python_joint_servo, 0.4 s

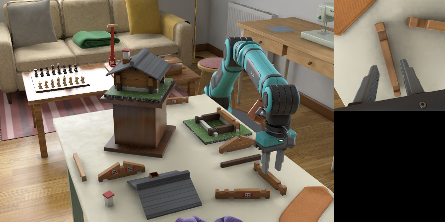R joints -23 44 47 0 88 160, 984 385 54, 0 0 -100, 67 -74 0, 36. Base. Camera 2043 437 713, -85 -31 -42, -35 94 0
arm.servo_j([-0.395, 0.771, 0.829, -0.002, 1.535, 2.796])
arm.gripper.move(0.036)
base.move(0.000, 0.000, 0.000)

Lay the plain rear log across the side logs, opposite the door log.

arm.servo_j([-0.394, 0.759, 0.909, -0.002, 1.467, 2.795])
